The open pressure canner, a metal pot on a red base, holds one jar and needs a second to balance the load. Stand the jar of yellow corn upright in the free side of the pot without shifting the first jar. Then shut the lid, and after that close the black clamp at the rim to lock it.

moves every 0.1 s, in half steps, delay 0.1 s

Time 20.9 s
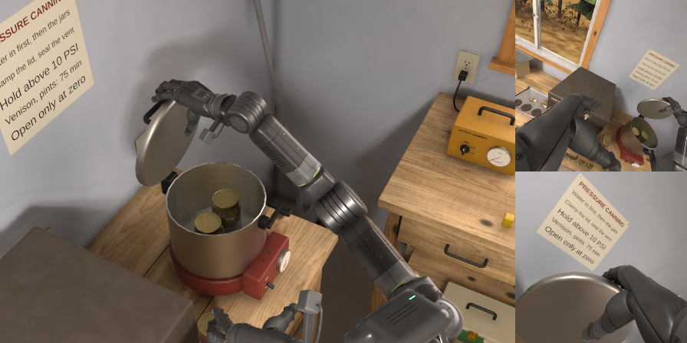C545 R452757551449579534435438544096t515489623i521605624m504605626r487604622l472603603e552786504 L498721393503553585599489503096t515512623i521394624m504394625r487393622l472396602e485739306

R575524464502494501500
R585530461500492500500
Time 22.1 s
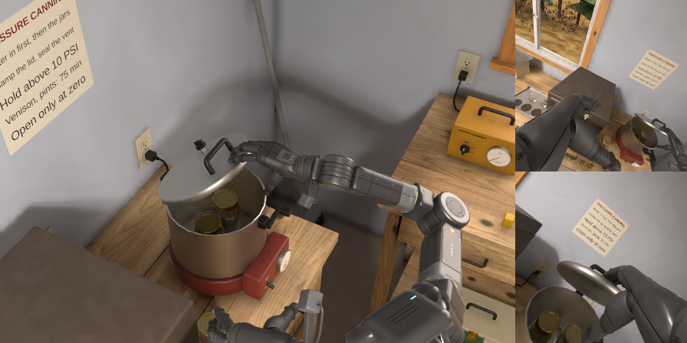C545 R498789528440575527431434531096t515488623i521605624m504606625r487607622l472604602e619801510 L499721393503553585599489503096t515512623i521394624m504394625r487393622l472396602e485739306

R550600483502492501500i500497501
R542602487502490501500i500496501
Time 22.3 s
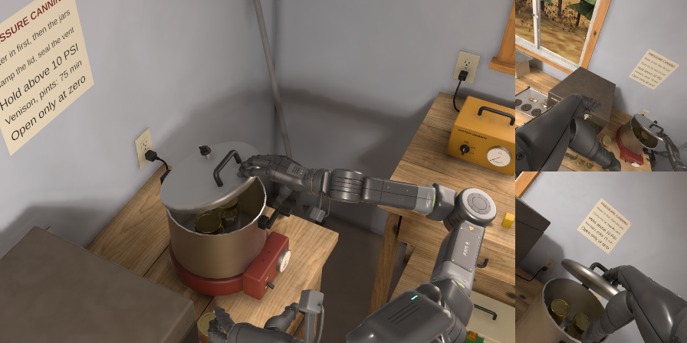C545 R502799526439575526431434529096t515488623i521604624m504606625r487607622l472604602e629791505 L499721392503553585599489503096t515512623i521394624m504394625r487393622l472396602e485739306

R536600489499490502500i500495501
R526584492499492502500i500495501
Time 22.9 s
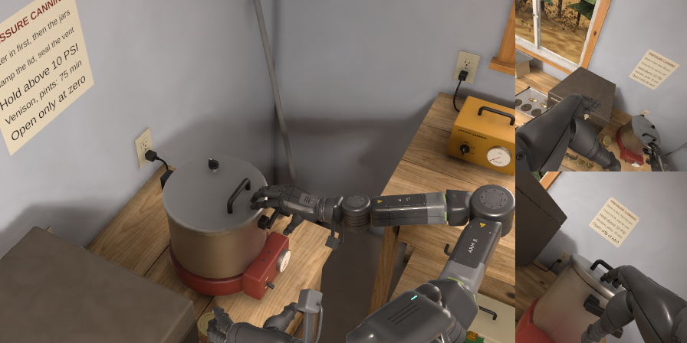C545 R507819525437574522430433524096t515488623i521603625m504606625r487607622l472604602e634788501 L499721393503553585599489503096t515512623i521394624m504394625r487393622l472396602e485739306

Ri500501499
Ri501500500
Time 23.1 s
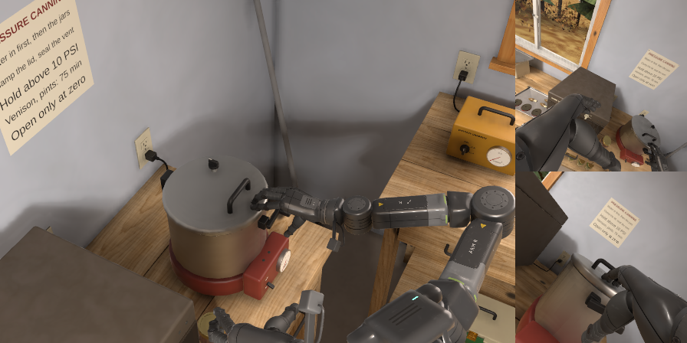C545 R508819524437574522430433524096t515488623i520606624m504608625r487607622l472604602e634789501 L499721392503553585599489503096t515512623i521394624m504394625r487393622l472396602e485739306

Ri501499500
Rm501498500
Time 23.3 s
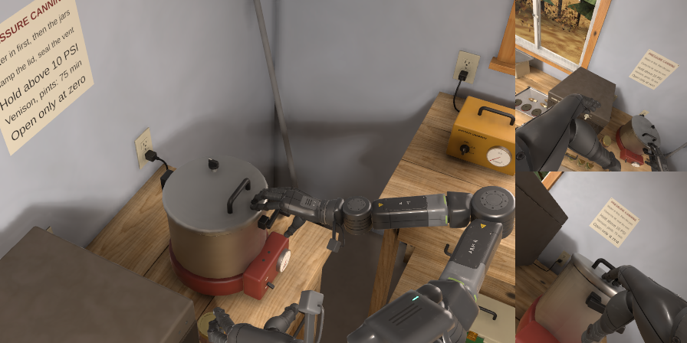C545 R508819524436574522430433524096t515488623i520605624m504608625r487607622l472604602e634789501 L499721392503553585599489503096t515512623i521394624m504394625r487393622l472396602e485739306

R510510500500494500500m501497500
R516510499499488502500i501500500
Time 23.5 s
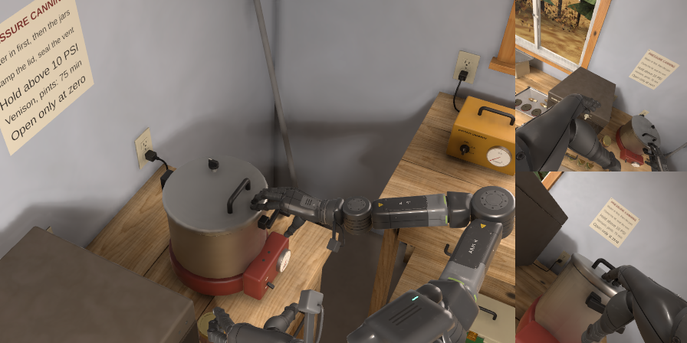C545 R508819524436574521430433523096t515488623i520605624m504607625r487607622l472604602e635789501 L499721392503553585599489503096t515512623i521394624m504394625r487393622l472396602e485739306

R521506499499482504500i502500500
R525506497498480506500
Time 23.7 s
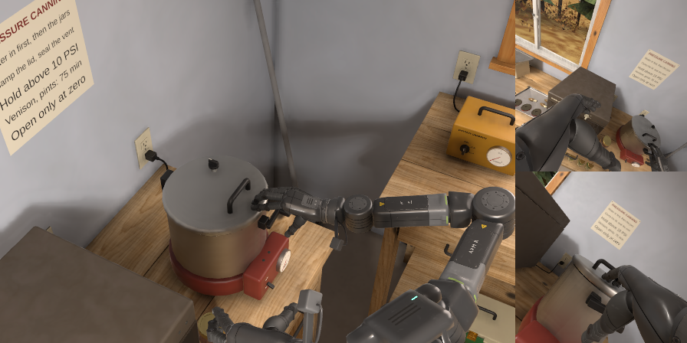C545 R508819524434573517430432520096t515488623i521605624m504607625r487607622l472604602e636789500 L498721393503553585599489503096t515512623i521394624m504394625r487393622l472396602e485739306

R525504497500478507500m500497501
R524502498500478507500m500499501
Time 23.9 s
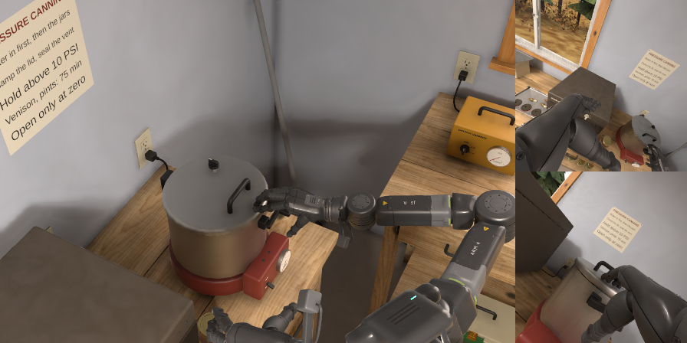C545 R510819523431571512430430515096t515488623i522603625m504605625r487607622l472604602e638792499 L498721392503553585599489503096t515512623i521394624m504394625r487393622l472396602e485739306

R523500503498472509500i500503499m500501500
R522500507497466510500i499504499
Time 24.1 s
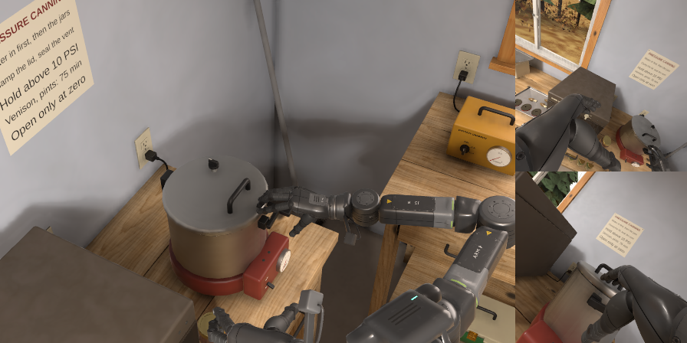C545 R512818523428569505431428509096t515488623i522602625m504605626r487607622l472604602e639796498 L499721392503553585599489503096t515512623i521394624m504394625r487393622l472396602e485739306

R520500513499462512500
R518500516499462512500
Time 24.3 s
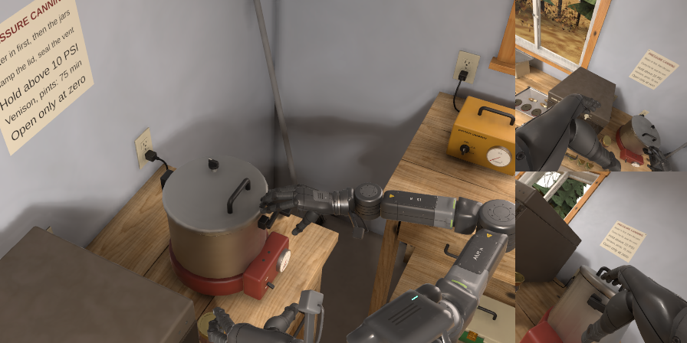C545 R514818523425566495434425500096t515488623i521605624m504606625r487607622l472604602e639798499 L499721392503553585599489503096t515512623i521394624m504394625r487393622l472396602e485739306

R517498518498462513500
R518498516498464513500
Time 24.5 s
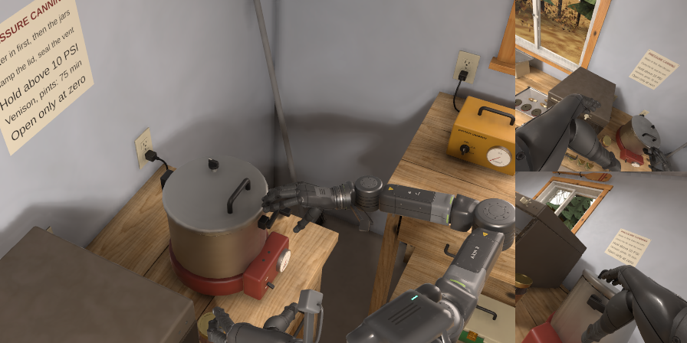C545 R515818524424564488436423494096t515488623i521606624m504606625r487607622l472604602e637798500 L498721393503553585599489503096t515512623i521394624m504394625r487393622l472396602e485739306

R516496515498464513500
R511498516499464512500
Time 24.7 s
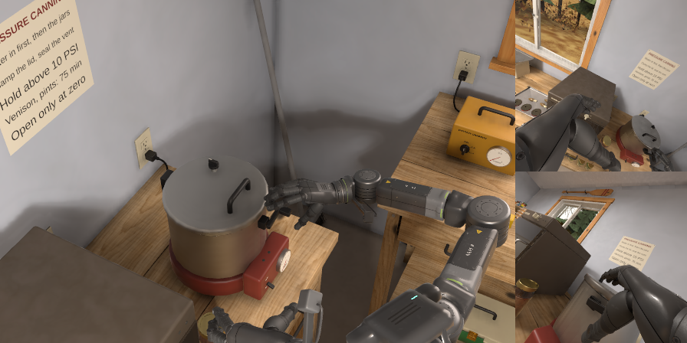C545 R517817526423559475442420485096t515488623i521606624m504606625r487607622l472604602e632798503 L498721393503553585599489503096t515512623i521394624m504394625r487393622l472396602e485739306

R496500519499466512500
R480500520500470510500
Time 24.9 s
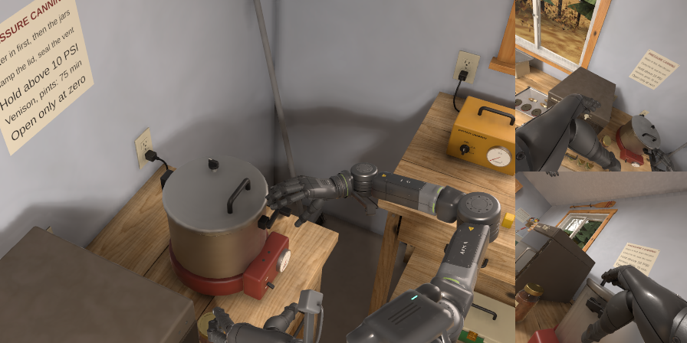C545 R517817527425556466448417479096t515488623i521606624m504606625r487607622l472604602e626797507 L499721392503553585599489503096t515512623i521394624m504394625r487393622l472396602e485739306

R468492516500476507500
R469480511499482504500
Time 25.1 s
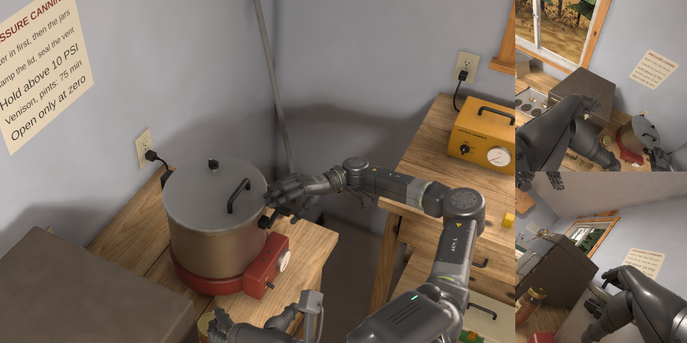C545 R513816529426554459452416474096t515488623i521606624m504606625r487607622l472604602e618797510 L498721393503553585599489503096t515512623i521394624m504394625r487393622l472396602e485739306

R479466504499490504500
R491450496
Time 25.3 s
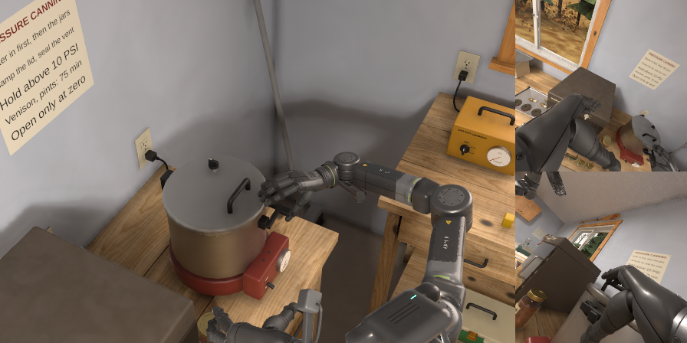C545 R511815530428554456454416473096t515484622i521606624m504606625r487607622l472604602e615797511 L498721393503553585599489503096t515512623i521394624m504394625r487393622l472396602e485739306

R495442486t500506502
R493440480t502511504
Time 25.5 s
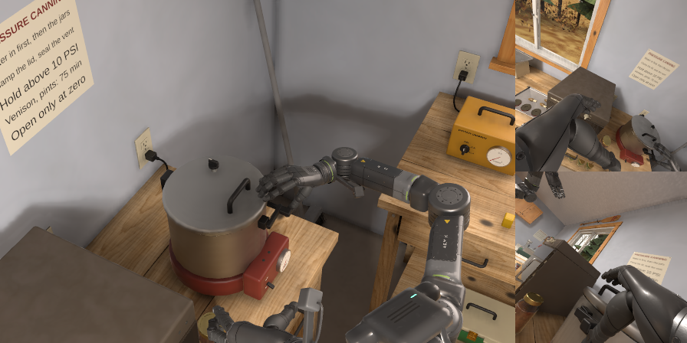C545 R510811530428553456455415473096t512477619i521606624m504606625r487607622l472604602e614797511 L499721393503553585599489503096t515512623i521394624m504394625r487393622l472396602e485739306

R489442469t504515506
R481448458t505517506
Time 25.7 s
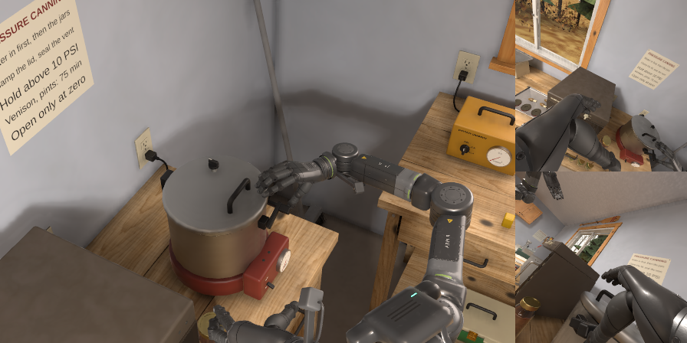C545 R510806529428553456455415472096t512477619i521606624m504606625r487607622l472604602e615796511 L499721393503553585599489503096t515512623i521394624m504394625r487393622l472396602e485739306

R476462452t506520507
R473474449t508523508
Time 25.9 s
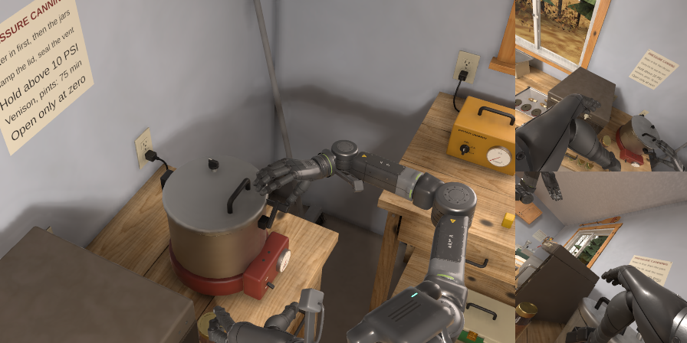C545 R508801525428554457454416472096t510479619i521606624m504606625r487607622l472604602e616795511 L499720393503553585599489503096t515512623i521394624m504394625r487393622l472396602e485739305

R473488452497500500500t509522508 L502500501
R477494457t511524508
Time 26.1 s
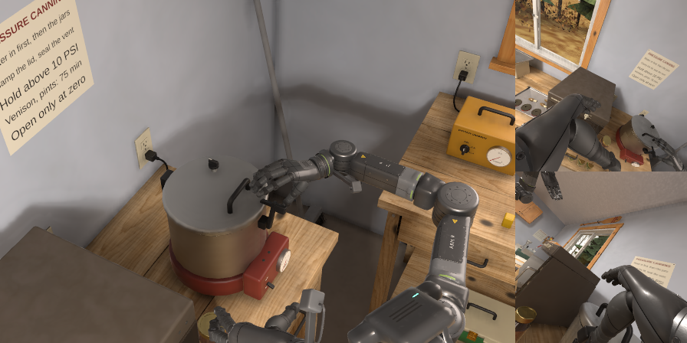C545 R506799521428555457454416471096t508479619i521606624m504606625r487607622l472604602e617795510 L499720393503553585599489503096t515512623i521394624m504394625r487393622l472396602e485739305

R483500467t514526509
R487504475t515528509
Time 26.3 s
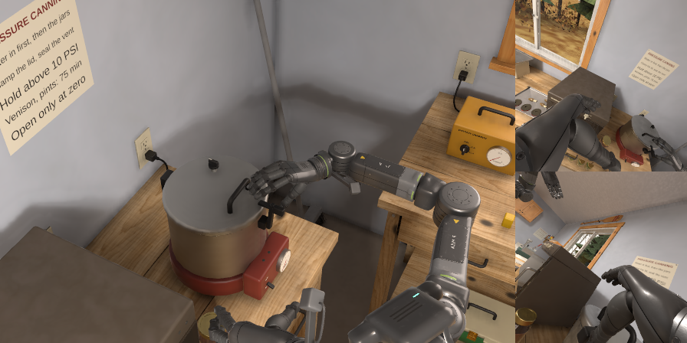C545 R505799519428555458453417471096t508481620i521606624m504606625r487607622l472604602e617795510 L499720393503553585599489503096t515512623i521394624m504394625r487393622l472396602e485739306

R489506482t516527508
R492504484t516525507
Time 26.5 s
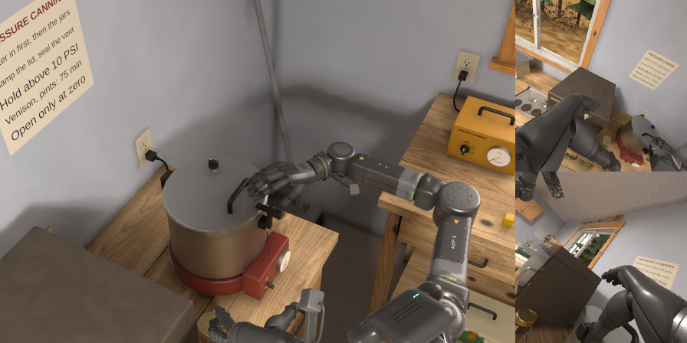C545 R505799519428556458453417471096t510484621i521606624m504606625r487607622l472604602e617795510 L499720393503553585599489503096t515512623i521394624m504394625r487393622l472396602e485739306

R492504484t516526507
Rt517526506
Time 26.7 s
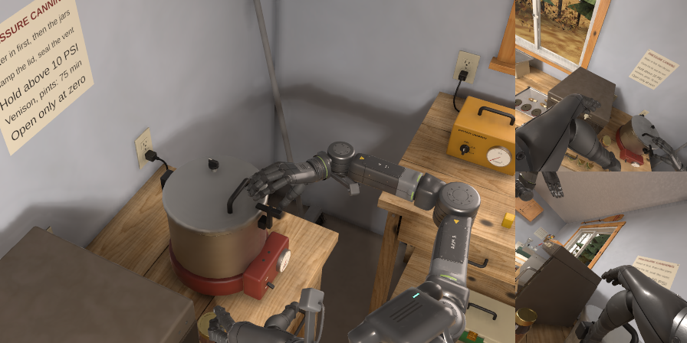C545 R505799520428556458452417471096t511486622i521606624m504606625r487607622l472604602e617795510 L499720393503553585599489503096t515512623i521394624m504394625r487393622l472396602e485739306

Rt517526506
hold
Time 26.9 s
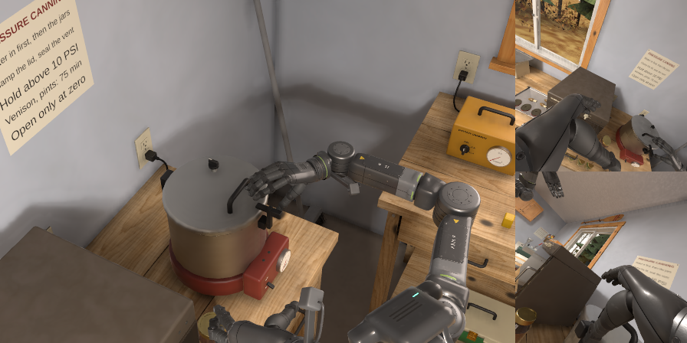C545 R505799520428556458452417471096t512486622i521606624m504606625r487607622l472604602e617795510 L499720393503553585599489503096t515512623i521394624m504394625r487393622l472396602e485740306

Rt517525505
R498502489t517524505
R512502504t518524505
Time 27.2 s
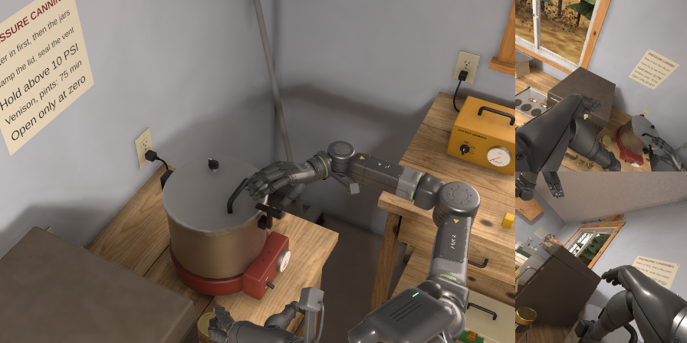C545 R505799520428556458452417470096t513486622i521606624m504606625r487607622l472604602e617795510 L499720393503553585599489503096t515512623i521394624m504394625r487393622l472396602e485740305

R534492518
R558476529
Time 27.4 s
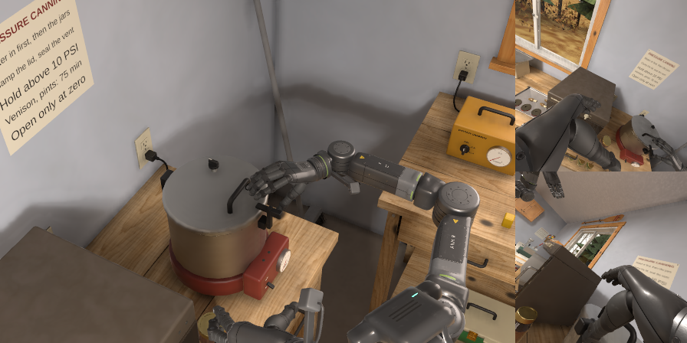C545 R506800521429556457453417470096t516492625i521606624m504606625r487607622l472604602e617795510 L498721393503553585599489503096t515512623i521394624m504394625r487393622l472396602e485740305

R579460532t512514502 L508500499
R587452528t504504500 L510500503
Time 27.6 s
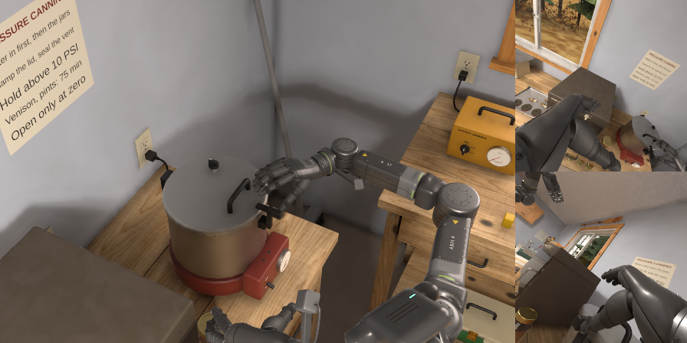C545 R512796524428554456454416471085t528506627i521606624m504606625r487607622l472604602e620795509 L498721392503553585599489503096t515512623i521394624m504394625r487393622l472396602e485739305

R576456522t490485497
R552468517t486481496
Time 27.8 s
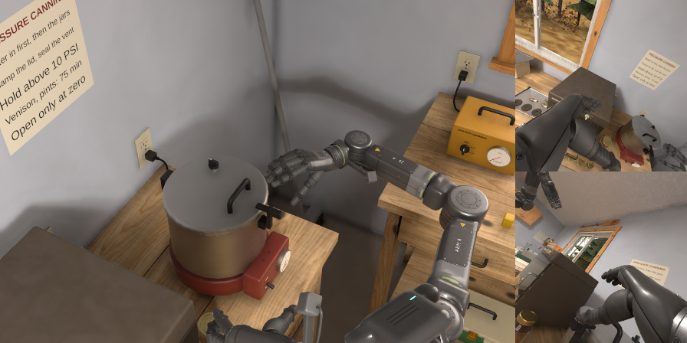C545 R520791526427553456455415472084t529507627i521606624m504606625r487607622l472604602e624796507 L499721392503553585599489503096t515512623i521394624m504394625r487393622l472396602e485739306

R529482512t488484496
R510494503 L500500500
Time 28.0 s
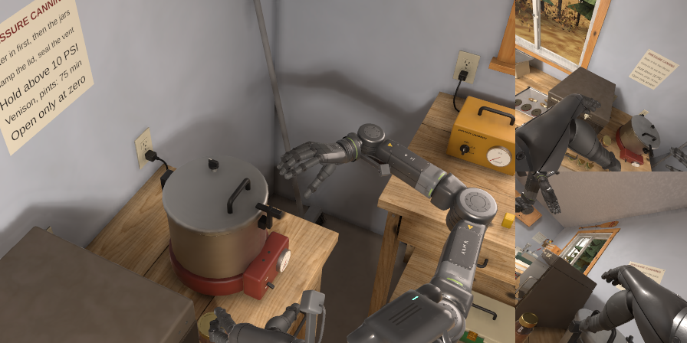C545 R524789527427553456455415473095t521496625i521606624m504606625r487607622l472604602e625796507 L499721393503553585599489503096t515512623i521394624m504394625r487393622l472396602e485739306

Rt498496499
hold
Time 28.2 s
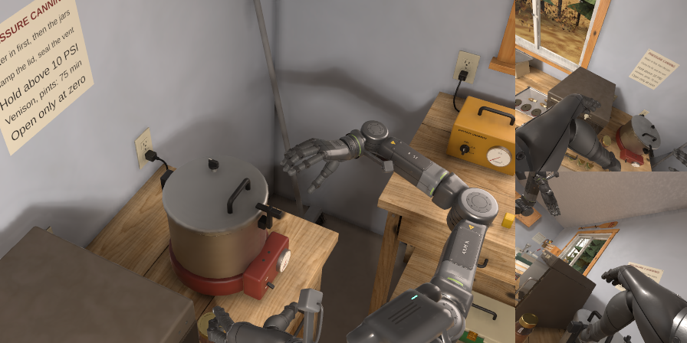C545 R525788528427553456454415473096t516489623i521606624m504606625r487607622l472604602e626796507 L498721393503553585599489503096t515512623i521394624m504394625r487393622l472396602e485739306

R504500501
hold
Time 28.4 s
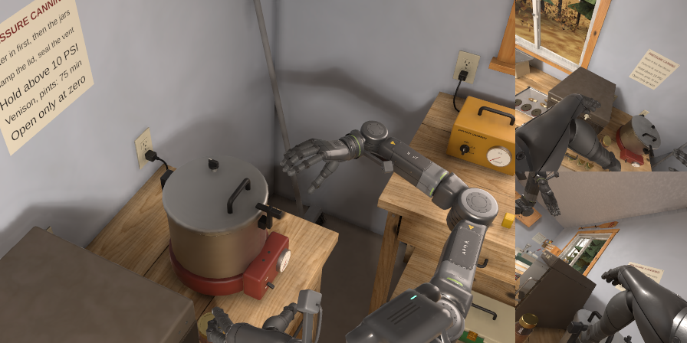C545 R525788528427553456454415473096t515487623i521606624m504606625r487607622l472604602e626796507 L498721392503553585599489503096t515512623i521394624m504394625r487393622l472396602e485739306

hold
hold
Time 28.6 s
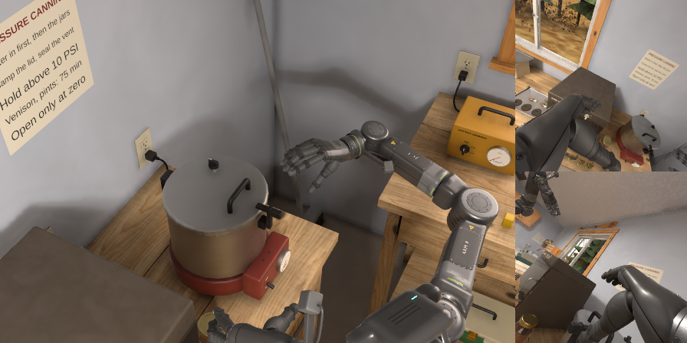C545 R525788528427553456454415473096t515487623i521606624m504606625r487607622l472604602e626796507 L499721392503553585599489503096t515512623i521394624m504394625r487393622l472396602e485739306

L503500502
hold
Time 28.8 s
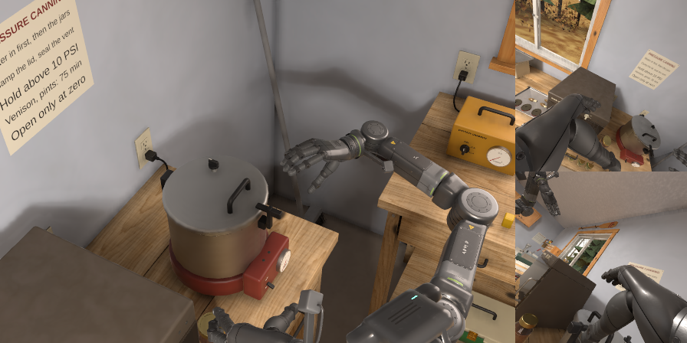C545 R525788528427553456454415473096t515487623i521606624m504606625r487607622l472604602e626796507 L498721392503553585599489503096t515512623i521394624m504394625r487393622l472396602e485739306

hold
hold
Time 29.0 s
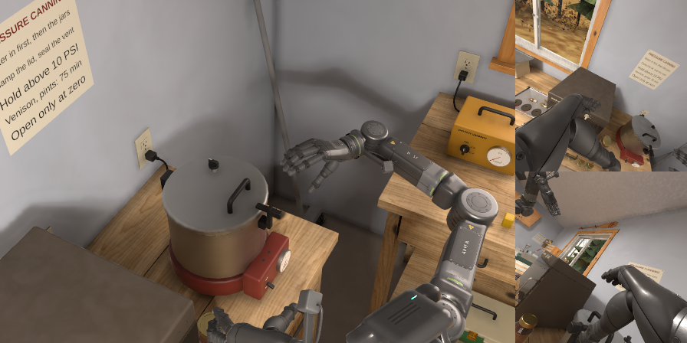C545 R525788528427553456454415473096t515487623i521606624m504606625r487607622l472604602e626796507 L498721392503553585599489503096t515512623i521394624m504394625r487393622l472396602e485739306

hold
hold
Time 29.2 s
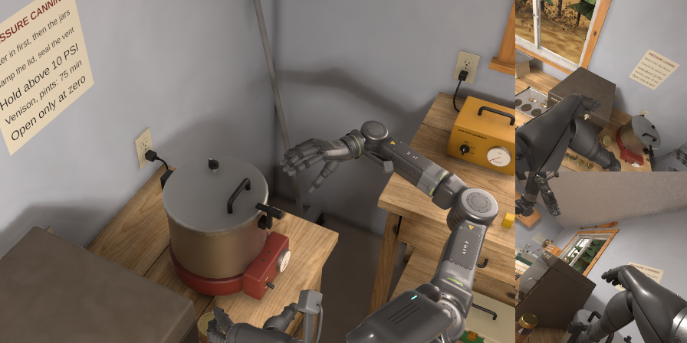C545 R525788528428553456454415473096t515487623i521606624m504606625r487607622l472604602e626796507 L498721392503553585599489503096t515512623i521394624m504394625r487393622l472396602e485739306

done
